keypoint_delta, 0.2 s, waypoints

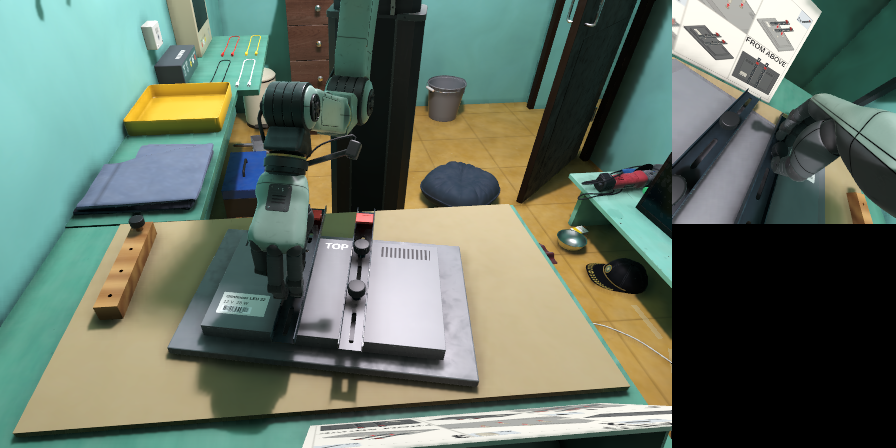R -71 487 476, -1 100 0, -16 0 -99, 29, tips 19 32 148, 30 80 150, 8 80 149, -13 50 75. Base. Camera 595, -1 62 78, 100 1 0

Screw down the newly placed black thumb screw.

R499501500486500506516501497t500500500i500500500m501501500r500498504 B500500500
